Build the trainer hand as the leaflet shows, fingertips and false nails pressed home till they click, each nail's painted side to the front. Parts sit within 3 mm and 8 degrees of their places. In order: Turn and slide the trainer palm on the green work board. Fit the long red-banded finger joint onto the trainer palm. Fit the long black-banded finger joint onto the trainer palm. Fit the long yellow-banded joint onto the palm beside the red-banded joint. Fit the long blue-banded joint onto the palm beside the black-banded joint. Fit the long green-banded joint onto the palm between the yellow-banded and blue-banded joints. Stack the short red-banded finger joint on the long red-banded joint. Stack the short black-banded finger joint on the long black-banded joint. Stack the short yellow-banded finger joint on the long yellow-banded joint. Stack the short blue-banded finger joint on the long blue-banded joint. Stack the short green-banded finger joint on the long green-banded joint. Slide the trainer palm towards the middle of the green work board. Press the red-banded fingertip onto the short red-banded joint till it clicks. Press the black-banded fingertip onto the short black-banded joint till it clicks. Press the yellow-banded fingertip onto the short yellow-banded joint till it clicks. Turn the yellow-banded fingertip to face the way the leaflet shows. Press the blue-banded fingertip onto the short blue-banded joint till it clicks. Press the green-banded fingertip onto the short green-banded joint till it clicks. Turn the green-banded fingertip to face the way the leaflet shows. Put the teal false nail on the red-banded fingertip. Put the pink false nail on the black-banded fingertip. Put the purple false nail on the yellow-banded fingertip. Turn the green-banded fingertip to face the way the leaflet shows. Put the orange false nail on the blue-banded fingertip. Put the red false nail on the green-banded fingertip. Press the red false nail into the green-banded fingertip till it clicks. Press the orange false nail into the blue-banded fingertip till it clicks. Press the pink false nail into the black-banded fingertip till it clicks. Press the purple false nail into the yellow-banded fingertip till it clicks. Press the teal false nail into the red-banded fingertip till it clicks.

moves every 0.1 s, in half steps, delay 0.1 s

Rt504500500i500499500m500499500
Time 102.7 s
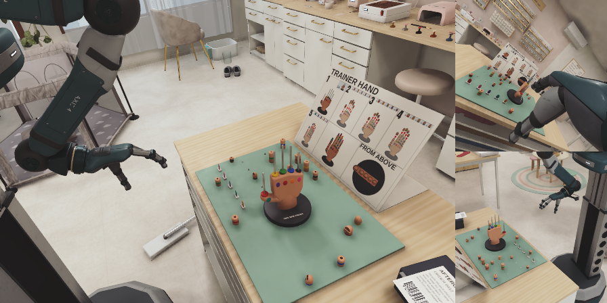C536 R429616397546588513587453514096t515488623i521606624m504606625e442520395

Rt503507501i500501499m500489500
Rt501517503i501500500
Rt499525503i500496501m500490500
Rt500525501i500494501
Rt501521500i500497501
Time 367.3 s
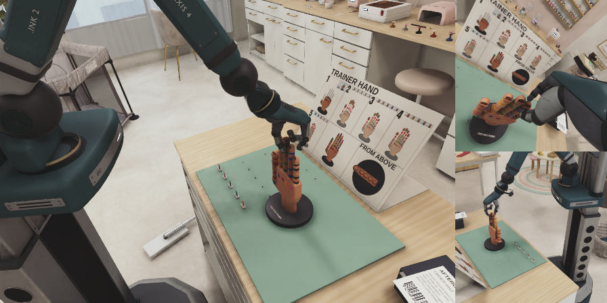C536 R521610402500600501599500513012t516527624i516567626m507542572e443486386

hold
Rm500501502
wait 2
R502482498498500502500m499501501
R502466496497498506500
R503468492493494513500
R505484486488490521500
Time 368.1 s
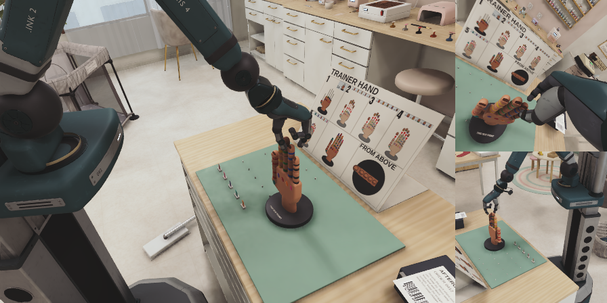C536 R522605401497600500599503514013t516527624i516567626m506543574e440484385

R510492479486488527500m500500501
R510494477487486531500
R508494475487484533500
R506496475487482533500
R508498475489482533500
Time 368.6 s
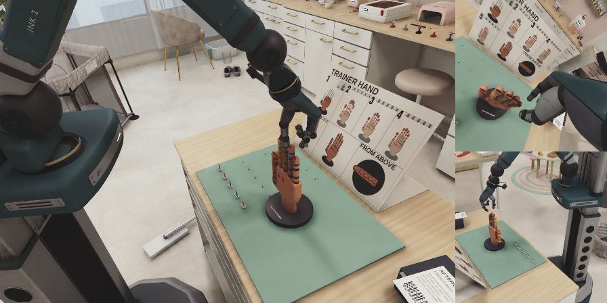C536 R523603395473595486592530525013t516527624i516567626m506543574e446488384

R506496475493484531500
R504496480494486527500
R503498486496490518500
R501500494499494510500
hold
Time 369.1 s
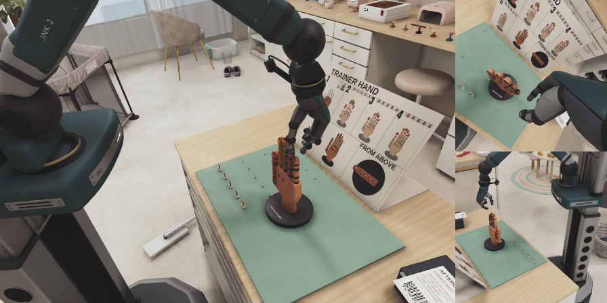C536 R523602390454586476579551533013t516527624i516567626m506543574e452493383

hold
Rt504492500i502494499m499498497
Ri503492498m499499495
Ri503492498
Ri502492497m500500495
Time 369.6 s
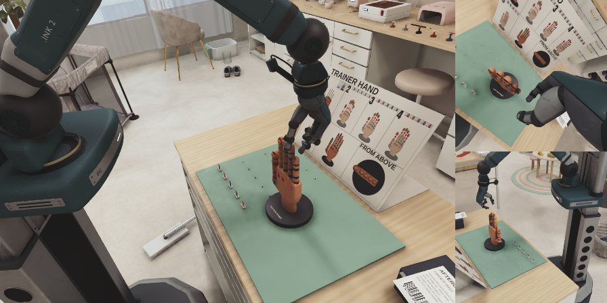C536 R523602390454585476579552533016t519520624i518560624m505542570e452493383

Ri502492497m500499496
Ri501492497m500499496
Ri501492496m500499497
Ri500492496m500499497
Ri500493496
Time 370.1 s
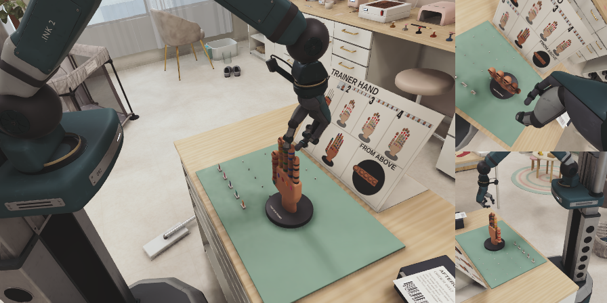C536 R523602390454585476579552533010t519519624i520548619m505541565e452493383

Ri500494497
Ri500496498
hold
R496500500
R476500502500502500500
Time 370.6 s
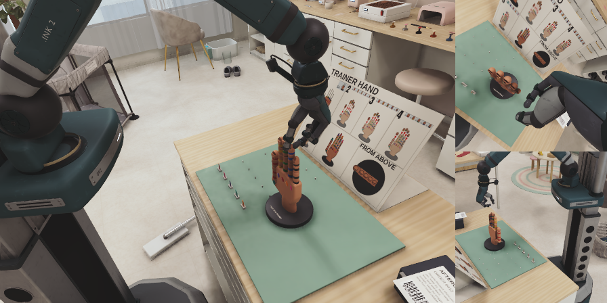C536 R523602390454585476579552533007t519519624i520542616m505540564e452493383

R450500506
R423508517502504500500
R406520528502506498500
R407540538
R420556547502504498500
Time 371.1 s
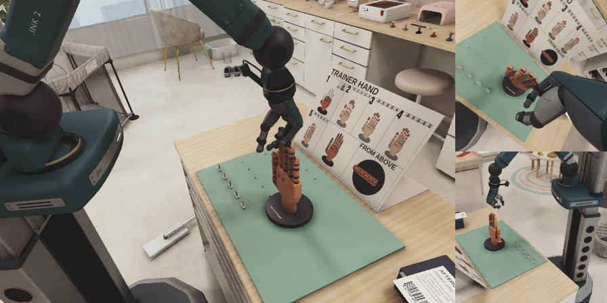C536 R504607395454586479581550531007t519519624i520542616m505540564e443486385

R437574554
R451582559502502500500
R463588561502500498500
R473592563504500498500
R477594562
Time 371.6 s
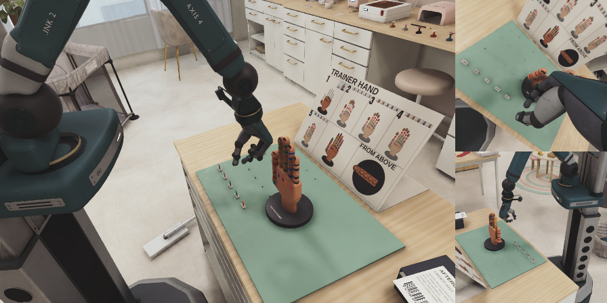C536 R492628410455587481581549531007t519519624i520542616m505540564e449493395

R479596562504500498500
R481596560
R483594552504500498500
R489586533
R495570514
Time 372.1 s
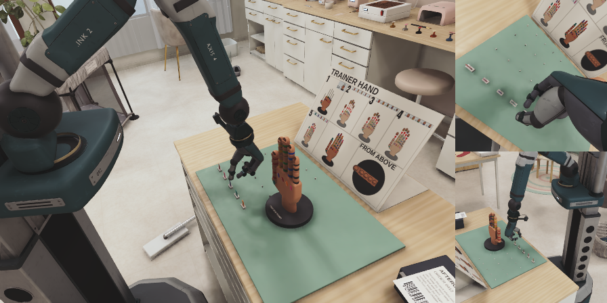C536 R487652423456588483582548532007t519519624i520542616m505540564e460510407

R498540504
hold
hold
hold
R500514500
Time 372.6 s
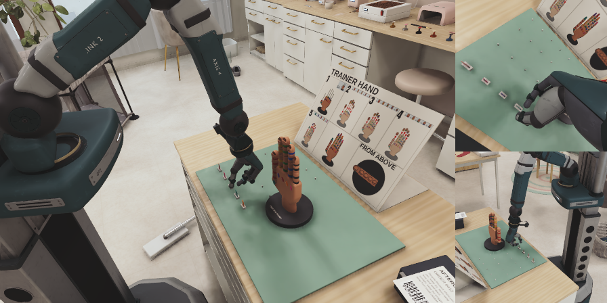C536 R487657424456588483582547533007t519519624i520542616m505540564e462514408

R500528498
R498530496
R498522496
R496512498
hold
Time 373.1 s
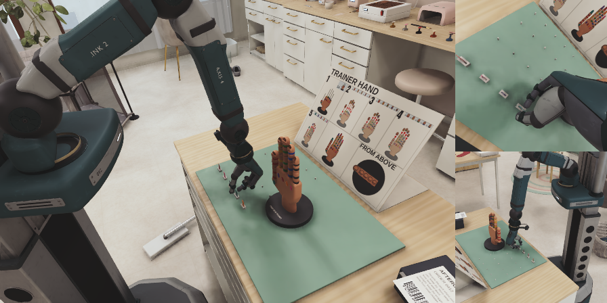C536 R486663423456588483582547533007t519519624i520542616m505540564e465519409

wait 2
Rt499502501
Rt498502501
hold
Rt499502501
Rt500502501
Rt500503501
Rt501504500
Rt501506500
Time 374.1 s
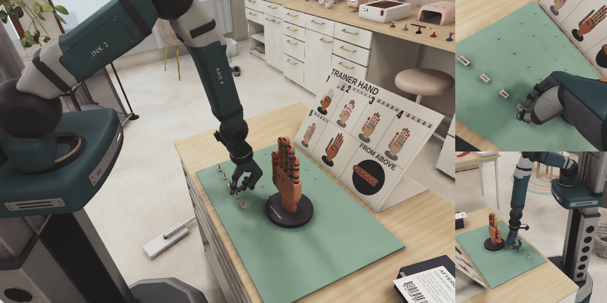C536 R486663423456588483582547533003t518523626i520542616m505540564e465519409

Rt501506500
Rt501506500
Rt501506499
Rt501508499
Rt502507499i500499500
